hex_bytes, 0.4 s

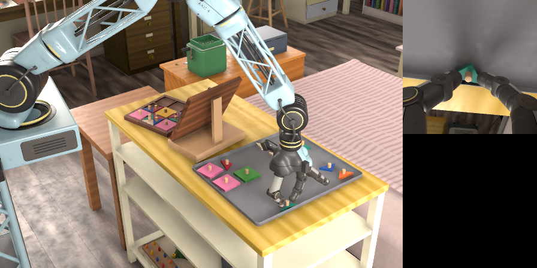R 212 946 1221, 0 100 0, 79 0 62, 21, tips 0 -23 175, 30 126 156, 0 20 178, -30 126 156. Base. Camera 983, -2 51 86, 100 4 0

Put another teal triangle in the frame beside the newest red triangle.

800800800800800800FFF8008597FF8008008008007777F5800800800800800800
